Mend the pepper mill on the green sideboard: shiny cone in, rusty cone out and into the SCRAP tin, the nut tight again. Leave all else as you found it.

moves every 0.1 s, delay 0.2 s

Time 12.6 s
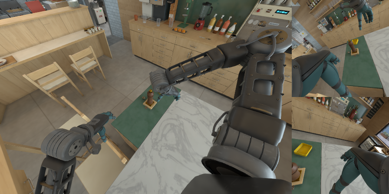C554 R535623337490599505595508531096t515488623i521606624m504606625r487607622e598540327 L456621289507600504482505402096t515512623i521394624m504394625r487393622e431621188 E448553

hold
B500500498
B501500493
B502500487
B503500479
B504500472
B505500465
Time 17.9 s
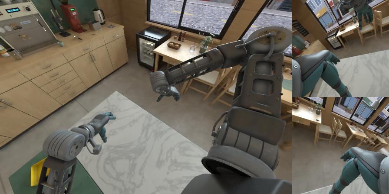C554 R535624337490599505595508531096t515488623i521606624m504606625r487607622e598540328 L456623289507600504482505402096t515512623i521394624m504394625r487393622e431621187 E448553

R500521500e500521500 L500521500e500521500
R500521500e500520500 L500521500e500521500
R500520500e500520500 L500520500e500521500
R500519500e500520500 L500520500e500520500
R500520500e500520500 L500520500e500520500
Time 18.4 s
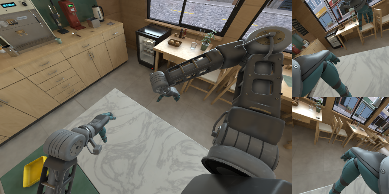C554 R535625337490599505595508531096t515488623i521606624m504606625r487607622e598540328 L456623289507600504482505402096t515512623i521394624m504394625r487393622e431621187 E448553

R500520500e500520500 L500520500e499520500
R500520500e500521500 L500520500e500521500
R500518500e501520500 L500518500e500520501
R500514500e502519499 L500514500e499518502
R500507500e502512498 L500507500e498510502
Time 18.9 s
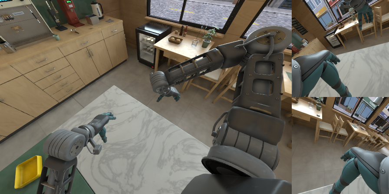C554 R535624337490599505595508531096t515488623i521606624m504606625r487607622e598540328 L456623289507600504482505402096t515512623i521394624m504394625r487393622e431621187 E448553

hold
hold
hold
R500501500
hold
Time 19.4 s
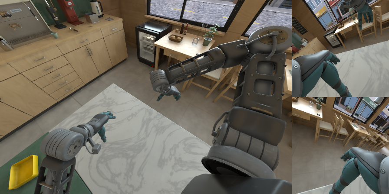C554 R535622337490599505595508531096t515488623i521606624m504606625r487607622e598540327 L456621289507600504482505402096t515512623i521394624m504394625r487393622e431621188 E448553

E509501
E531502
E562504
E595507
E624509
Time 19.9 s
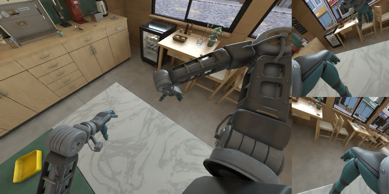C554 R542622334490599506596508525096t515488623i521606624m504606625r487607622e604539321 L460621292507600504476505403096t515512623i521394624m504394625r487393622e428621193 E452554

E645511
E656511
E656511
E646510
E626509
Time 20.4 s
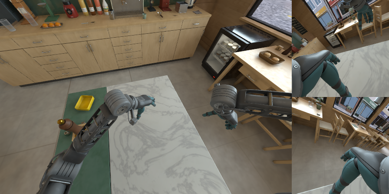C557 R600621286496599511590508458096t515488623i521606624m504606625r487607622e640538237 L510620305508600498420505440096t515512623i521394624m504394625r487393622e422619248 E491557

E598507
E563505
hold
hold
hold
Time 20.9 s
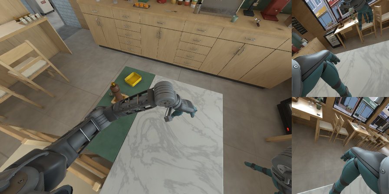C559 R615621226502599511554508416096t515488623i521606624m504606625r487607622e622538162 L549619290506600494400505493096t515512623i521394624m504394625r487393622e445619289 E524559

hold
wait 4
Li501500500r500513502
Li502500500m501500500r501546492
Li502500500m502500500r502561468
Lr502549450
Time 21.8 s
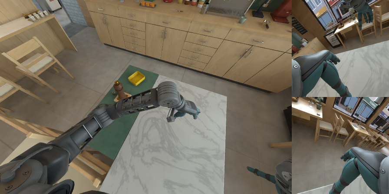C559 R615621223503599511551508415096t515488623i521606624m504606625r487607622e620538159 L551619289506600494400505495096t515512623i522395624m504394625r488401623e447619291 E525559

Lr502522458
hold
Lr501502492
Lt500498501i501503501m500502500r500499494
R492504502504507505500 L494497504500505500500t500488501i500515501m500512500
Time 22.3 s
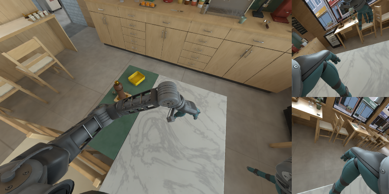C559 R615621223503599511551508415096t515488623i521606624m504606625r487607622e620538159 L551619289506600494400505495096t515512623i523394624m506394625r490461571e447619291 E525559

R482508505509516511500 L485494509500511500500t500489501
R472511509513522517500 L472490517501519501500t500487501i500511500m500512500
R467511512514525520500 L462486523501526501500t500497500i500499500m500501500
R463509517513527522500 L456483527501532501500t500483500i500507500m500509499r500500499
R459507523512528524500e502522493 L453481529501534501500t500496500i500504500m500505500r501500500
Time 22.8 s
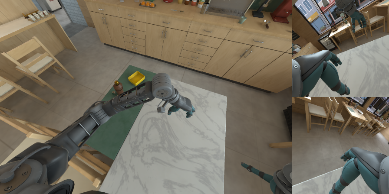C559 R606624226489596526527528408096t515488623i521606624m504606625r487607622e621545155 L542616294504600494401505516075t515499625i523410626m506407625r490460566e443617293 E525559

R456504528511528526500e501511499 L451482530501536501500t500497500i500503500r500500501
R455501532510529528500e502511501 L451483530501538501500m500501501r500500501e484469518
R454497535508528529500e503504506 L453485529501538501500e479457521
R455494537506526529500e503494513 L454485529501536501500e477451520
R457492539503525530500 L454487528501534501500e479453516
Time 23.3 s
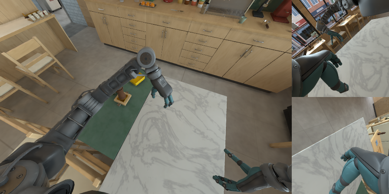C559 R585625238471580552469543415096t515488623i521606624m504606625r487607622e623557151 L520608307500600495426504567065t515492625i523413626m506412625r490460566e433606301 E525559

R457490540501526532500 L454488528501532500500e479455511
R459489540500524532500 L455490527501529500500e479457507
R464489537498521530500 L460492524501526500500e481453505
R469489533497519528500 L464494522501525500500e483445503
R474491530496517525500 L468495520501523500500e486444499
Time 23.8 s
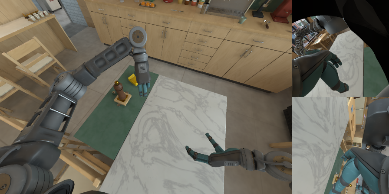C559 R560619261461557572415508448096t515488623i521606624m504606625r487607622e625553162 L494601323498600498481502598065t515493625i523413626m506413626r490460566e421582308 E525559

R478493526496514522500 L470497518501520500500e490450496
R481494523496512520500e503513521 L473498516500518500500e495455494
R482494522496511520500e501505525 L475499515500518500500e500460494
R483494522496511520500e499495532 L475499515501519500500e501463492
R485496523495511520500e497489537 L474499516501519500500e502467492
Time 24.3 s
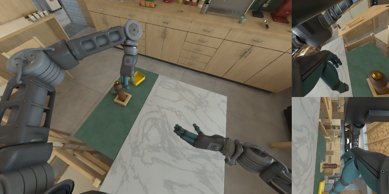C559 R548614276460548578409466474096t515488623i521606624m504606625r487607622e627558174 L478599333499600499519502598065t515493625i523413626m506413626r490460566e415555308 E525559

R486497523494512520500e494487541 L473499516501519500500e502471492
R486498524493512521500e491487544 L474499516500520500500e502476492
R486499527491513524500e484485554 L475502515500519500500e500485494
R485501531489515528500e474481566 L477505514500519500500e496493496
R486502533488517530500e464480571 L480509512500516500500e494500498
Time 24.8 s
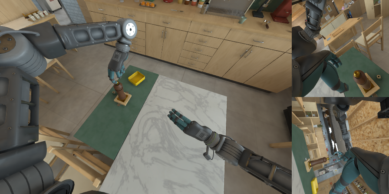C559 R541612286460542581423437495096t515488623i521606624m504606625r487607622e625553194 L465598340499600500548500588065t515493625i523413626m506413626r490460566e416539304 E525559

R491502523491513521500e471487550 L486515509500509500500e495504500
R497501509496506509500e486495521 L492517505
R501500500499502502500 L497512501
hold
hold
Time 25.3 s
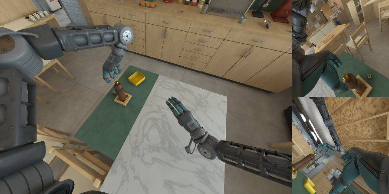C559 R536613299461540583454414521096t515488623i521606624m504606625r487607622e612546220 L456604346500600500566500575065t515493625i523413626m506413626r490460566e414539303 E525559

hold
hold
R509500498497501501500e508502488
R520501495493503502500e515502475
R533501491490504504500
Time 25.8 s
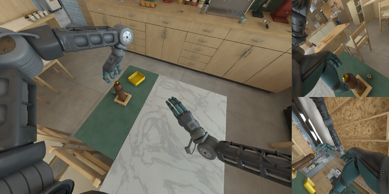C559 R536613299461541583454414521096t515488623i521606624m504606625r487607622e612546220 L456605346500600500566500575065t515493625i523413626m506413626r490460566e413539303 E525559

R541502488487505505500
R547502488485506505500
R549502487484507505500
R546502488486507505500e505485463
R540502490488506504500e501485472
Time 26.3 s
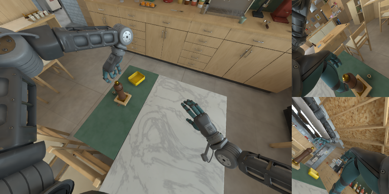C559 R556614293465555575464418543096t515488623i521606624m504606625r487607622e619543203 L456605346500600500566500575065t515493625i523413626m506413626r490460566e413539303 E525559

R529501493491504503500e500489480
R519500496494502502500
R509501498497501501500
R503500499
R500500500
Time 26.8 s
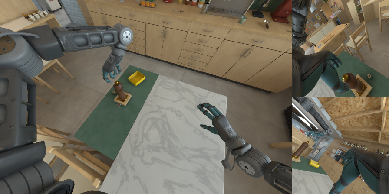C559 R572615289466566568472425560096t515488623i521606624m504606625r487607622e621537189 L456604346500600500566500575065t515493625i523413626m506413626r490460566e413539303 E525559

hold
hold
R501500499499500500500
R504500498498501501500
R507500496497502503500e503503488
R511500493496503504500e505506480
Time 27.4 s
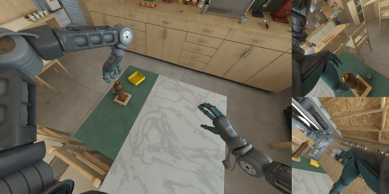C559 R572615289467566567472425560096t515488623i521606624m504606625r487607622e621536188 L456604346500600500566500575065t515493625i523413626m506413626r490460566e413539303 E525559

R514500490494504506500e505507475
R516501488493504508500e505509471
R516502487492505510500e505514467
R515503486490506511500e504518463
R513504485490507513500e503523461
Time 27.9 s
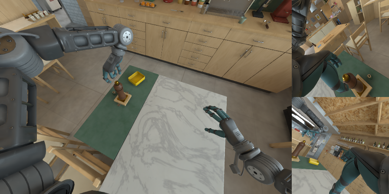C559 R578616284464569563483429568096t515488623i521606624m504606625r487607622e623539178 L456605346500600500566500575065t515493625i523413626m506413626r490460566e413539303 E525559

R510506485490507516500e502529462
R507508487489507517500e500535465
R502509490489508518500e498540467
R496509493489508519500e497543471
R490509497490507520500e496548477
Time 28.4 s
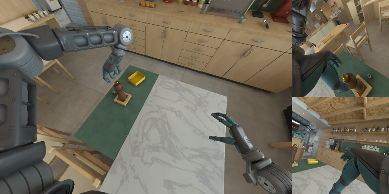C559 R584618277453569555508442581096t515488623i521606624m504606625r487607622e624552159 L456605346500600500566500575065t515493625i523413626m506413626r490460566e413539303 E525559

R486508502490506520500e494549482
R482507505491505520500e492552490 L500501500500501500500
R478503509492504520500e492549497
R476502511492504518500e490548504
R474500514493504517500e490545508
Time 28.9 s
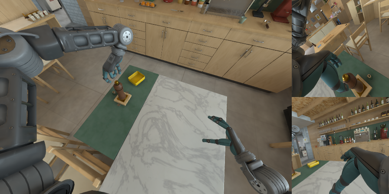C559 R578622276436559549535466587096t515488623i521606624m504606625r487607622e622577148 L456604346500600500566500575065t515493625i523413626m506413626r490460566e413539303 E525559

R473497514494503515500e490541511
R474495514495502513500e491535514
R477494513495501511500e491530515
R479493511496501510500e492525514
R482494509497501508500e493519513
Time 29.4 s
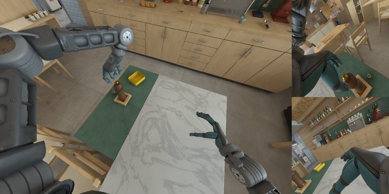C559 R564621282423544547547489588096t515488623i521606624m504606625r487607622e617600152 L456605346500600500567500575065t515493625i523413626m506413626r490460566e413539303 E525559

R487495507498501505500
R492496504499500503500
R496498502499500502500
hold
hold
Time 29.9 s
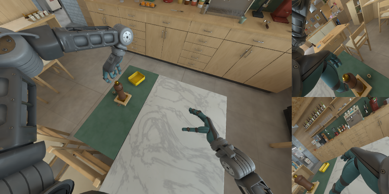C559 R555618287419536545548499587096t515488623i521606624m504606625r487607622e613610158 L456605346500600500567500575065t515493625i523413626m506413626r490460566e414539303 E525559

R500500500
hold
R495500503
R487501508
R475501516500500499500
R462502523499500498500
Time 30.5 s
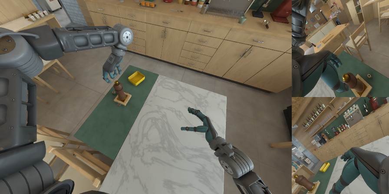C559 R553617288418536545549500587096t515488623i521606624m504606625r487607622e612611159 L456605346500600500567500575065t515493625i523413626m506413626r490460566e413539303 E525559

R452502529e466543545
R447503533499500498500
R446503534499500498500
R445502534499500498500
R444502533499500498500
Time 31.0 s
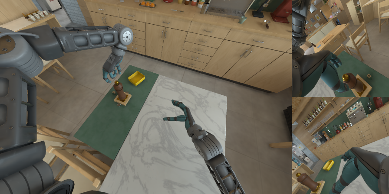C559 R531618302419539545548500588096t515488623i521606624m504606625r487607622e597630178 L456604346500600500567500575065t515493625i523413626m506413626r490460566e413539303 E525559

R444502534499500498500e455511546
R445503534499500498500e460503546
R446503534499500498500e468494547
R446503533499500498500e466492544
R446504533499500498500e460491539
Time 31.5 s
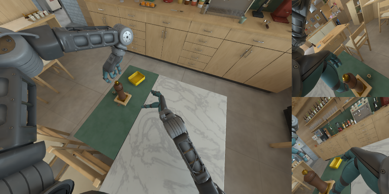C559 R505620318421542544548500588096t515488623i521606624m504606625r487607622e574639203 L456604346500600500567500575065t515493625i523413626m506413626r490460566e414539303 E525559

R450507530e464489533
R458510525499500499500e477485530
R469513519e489484525
R478513514e495486519
R486510509e498491512
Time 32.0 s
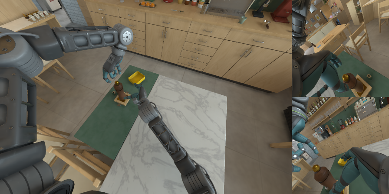C559 R476623335422546542548500588096t515488623i521606624m504606625r487607622e557633223 L456604346500600500567500575065t515493625i523413626m506413626r490460566e414539303 E525559

Re500496506
hold
hold
R500500500
R497502501t500505501i500495501m500495500r500495500e500498502 L500503500t500497500i500503500m500505500
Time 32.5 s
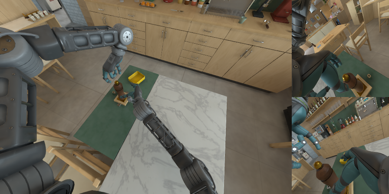C559 R471626338422545542548500588096t515488623i521606624m504606625r487607622e555629229 L456604346500600500567500575065t515493625i523413626m506413626r490460566e413539303 E525559

R491504504e499493508 L500508499
R487505506i500493501m500495500r500495500e499489512 L500512498t500497500i500503500m500505500
R485505506t500506500i500494500m500495500r500495500e498488513 L500513498t500497500i500503500m501505500
R486506506t500506500i500495500m500495500r500495500e497488513 L501513498t500497500i500504500m501506500
R486506506t500506500i500496500m500495500r500495500e496488513 L501513498t500497500m500506500
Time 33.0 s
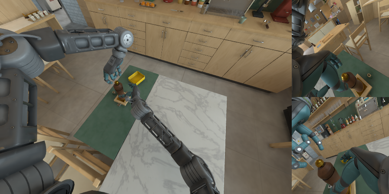C559 R468628339422546542548500588093t515493624i521600625m504602625r488602622e555626232 L456607345500600500567500575058t515490625i523416626m506418626r490460566e413540303 E525559

R486506507t500506500i500495500m500495500r500495500e495487513 L501512498t500496500i500504500m500506500
R485506507t500506500m500495500r500495500e493486512 L501512498i500505500m500506500
R487506506t500506500i500496500m500495500r500495500e492488511 L501509498t500496500i500505500m500506500
R487505505t500506500i500495500m500495500r500495500e491490509 L500505499t500496500i500506500m500506500
R491504504500501500500t500506500m500495500r500495500e493494506 Lt500496500i500506500m500506500
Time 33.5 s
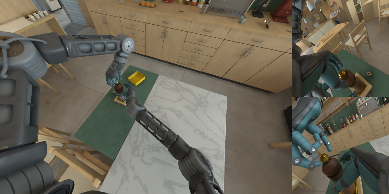C559 R459632343422545542548500588074t515503624i521591625m504593625r488593622e552620239 L457615344500600500566500575045t515485625i523422626m506428626r490460566e414543304 E525559

R495501502t500505500i500495500m500495500r500495500e496497503 Lt500495500i500506500m500506500
Rt500505500i500495500m500495500r500495500 Lt500495500i500506500m500506500
Rt500505500i500495500m500495500r500495500 Lt500494500i500507500m500506500
Ri500495500m500495500r500495500 Lt500494499i500507499m500501499
Rt500504500i500495500m500495500r500495500 Lt499494500i500507500
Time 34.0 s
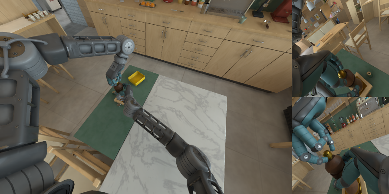C559 R456633344422545543548500588058t515511624i521583625m504585625r488585622e550617241 L457615344500600500567500575029t516478625i523432626m506436626r490460566e413543304 E525559

Rt500504500i500495500m500495500r500495500 Lt499495500i500506500m500500499
Rt500499500i500499500m500495500r500495500 Lt500496500i500500499
Rm500495500r500495500 Li500500499
Rt499500500m499500500r500495500 Lt501494498i499507498m500504498r500500499
Rt500507500i500496500m500499500 Lt501489497i499511498m500507497r500500497
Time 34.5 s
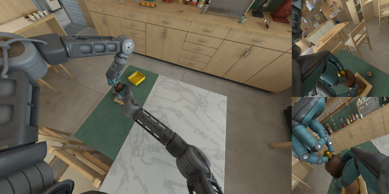C559 R456633344422545543548500588050t515513624i521579626m504578625r488577622e550617241 L457615344500600500566500575021t515472625i524436626m506436626r490460566e413543304 E525559

Rt501513499i500493499m500497499
Rt501517498i500490499m500495499r500498500 Li499509498r500500497
Rt501515498r500497499 Li498508498r500500497
Rt501516498i500489499m500494499 Lt501489497m499505498r500500497
Lr500500497
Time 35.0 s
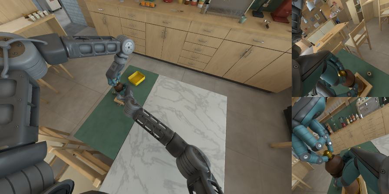C559 R456633344422545543548500588047t515516624i521578625m504577625r488574622e550617241 L457615344500600500566500575018t515471624i525438626m507437625r490460563e413543304 E525559

Lt502488497r500500497
Rt501517497r500498500 L501500500500499500500t502484495i498511496m500508497
L500500499501498500500t503480493i498513495m500510496r500499498
L500500499501494499500r500499498
L500500499500488499500t503481494i498511496m500508497
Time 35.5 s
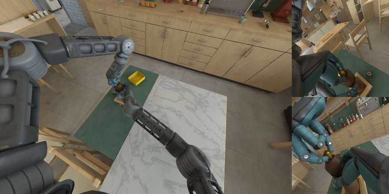C559 R456633344422545543548500588047t515516624i521577626m504577625r488573621e550617241 L457615344500600500566500575017t515470624i524439626m506438625r490460558e414543304 E525559

R500500500 L500500500500474499500r500499499e492512502
L500500500500456500500
L500500500500444499500r500499499
L500500500500440499500
L500500500499440499500e459518486
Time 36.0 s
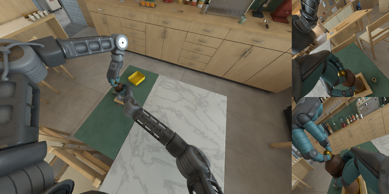C559 R456633344422545543548500588047t515516624i521577626m504577625r487573621e550617241 L457615344500600501523499597017t515470624i525439625m506438625r490458557e409547304 E525559

L500500500499439499500t503479493i497512496m499509496r500499500
L499500500500439499500t503480494i497511497m499508497
L499499500500439499500t503478493i497512496m500509496
L500500500500441499500t504475491i497514495m500511495e455510465
L500500500500444499500t504473489i497516493m500512494
